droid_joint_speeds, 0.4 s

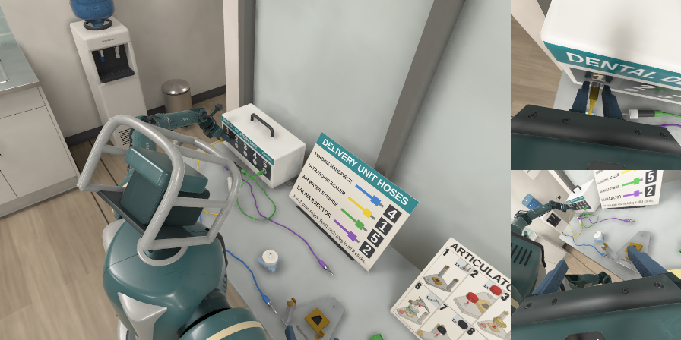R joints -16 31 53 142 -63 98 -9, 254 -250 250, 35 85 -41, 76 -51 -41, 110. L joints 93 78 -120 54 -54 35 -34, 496 696 82, 59 9 -80, 12 -99 -3, 24. Torso joints 440. Base. Camera -26 -436 1035, 38 63 -68, 87 -50 3

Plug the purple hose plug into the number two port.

[0.00, 0.00, 0.00, 0.00, 0.00, 0.00, 0.00, 0.00, 0.31, 0.20, -0.02, 0.29, -0.48, 0.13, 0.34, 0.63, 0.000, 0.000, 0.000, 0.002]
